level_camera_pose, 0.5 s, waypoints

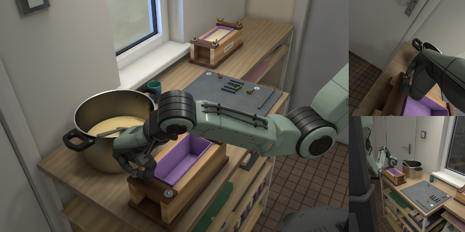R -121 592 555, 0 100 0, -80 0 60, 5, tips 22 38 129, 24 71 131, 8 53 81, -14 49 72. Base. Camera 703, -3 60 80, 100 4 0
R470648389500600500420500560005t500500500i500500500m500500500r500500500 B500500500

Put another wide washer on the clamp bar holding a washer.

R470649389500600500420500560006t500499500i500501500r500501499 B500500501
